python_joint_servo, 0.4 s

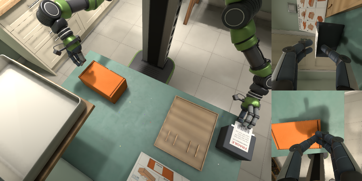R joints 2 8 102 43 -94 99, 554 -153 180, 19 5 -98, -9 -99 -6, 0, tips 0 -4 144, 12 4 146, -12 4 147. L joints 73 27 31 57 -58 -105, 442 678 74, 100 0 -4, -4 0 -100, 21, tips 0 20 145, 12 -19 147, -12 -18 147. Torso joints 739. Base. Camera 765 316 753, -33 -23 -91, -48 88 -5
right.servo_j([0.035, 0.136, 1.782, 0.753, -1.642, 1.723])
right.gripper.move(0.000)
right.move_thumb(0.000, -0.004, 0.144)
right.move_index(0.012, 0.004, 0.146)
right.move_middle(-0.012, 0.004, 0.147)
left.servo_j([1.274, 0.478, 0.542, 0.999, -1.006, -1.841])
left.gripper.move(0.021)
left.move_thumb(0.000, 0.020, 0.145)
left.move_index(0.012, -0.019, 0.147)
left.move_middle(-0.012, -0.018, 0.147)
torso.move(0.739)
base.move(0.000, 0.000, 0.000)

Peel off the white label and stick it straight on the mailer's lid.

right.servo_j([0.034, 0.137, 1.781, 0.753, -1.643, 1.724])
right.move_index(0.012, 0.004, 0.145)
right.move_middle(-0.012, 0.001, 0.145)
left.servo_j([1.273, 0.477, 0.544, 0.999, -1.005, -1.841])
left.gripper.move(0.007)
left.move_thumb(0.000, 0.013, 0.146)
left.move_index(0.012, -0.011, 0.147)
left.move_middle(-0.012, -0.009, 0.147)
